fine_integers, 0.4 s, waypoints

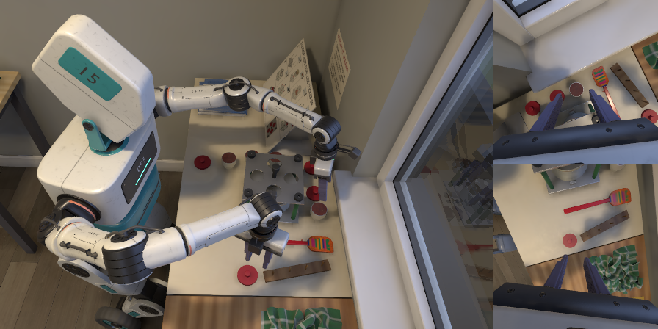R 520 -121 193, 0 0 -100, 98 -17 0, 40. L 672 187 173, 19 -1 -98, -6 -100 0, 67. Base. Camera 558 -571 1172, -12 61 -78, 97 25 5
51966,-12052,19286,24058,20174,17,3992,67231,18750,17323,31210,-940,3056,6749,0,0,0

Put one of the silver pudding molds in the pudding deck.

51995,-12043,19287,24067,20179,11,3992,67719,18643,7287,31225,-110,3178,6749,10,15,-1
